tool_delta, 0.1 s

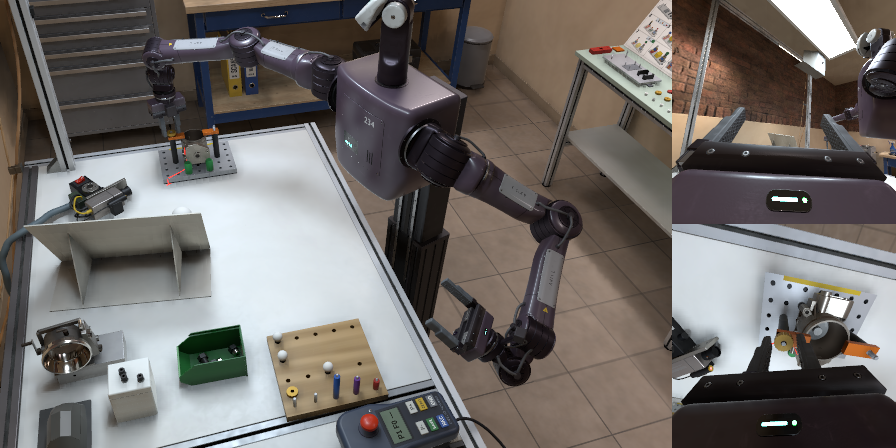R -506 1133 1764, 1 100 0, 84 -1 54, 35. L 246 963 874, -76 -57 31, 38 0 93, 110. Base. Camera 1282, 2 65 76, 100 -3 0

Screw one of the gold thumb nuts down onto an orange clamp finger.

R500500500500500449500 L500500500500500500500 B500500500
